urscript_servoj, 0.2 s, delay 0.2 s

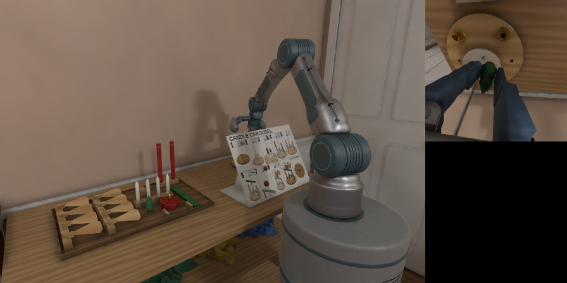R joints 16 36 95 0 34 -4, 654 -179 130, 25 -7 -96, 22 98 -2, 30. Torso joints 154. Base. Camera -388 686 507, 83 -49 -25, -51 -86 0
servoj([0.2791, 0.6249, 1.6565, 0.0002, 0.5885, -0.0647])
rq_move(170)
set_torso([0.154])
set_base([0.000, 0.000, 0.0000])

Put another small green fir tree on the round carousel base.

servoj([0.3275, 0.6527, 1.6809, 0.0660, 0.4815, -0.2280])
rq_move(255)
